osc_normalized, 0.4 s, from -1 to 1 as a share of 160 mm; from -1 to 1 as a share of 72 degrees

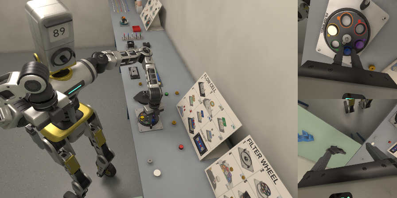R 327 -236 1313, 0 0 -100, 0 100 0, 110. L 356 303 884, 0 0 -100, 50 86 0, 24. Base. Camera 769 -427 1833, -38 62 -68, 84 55 3

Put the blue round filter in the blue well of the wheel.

[0.000, 0.000, 0.000, 0.000, 0.000, 0.000, -1.00, 0.000, -0.001, -0.003, 0.000, 0.000, 0.000, 0.30, 0.000, 0.000, 0.000]
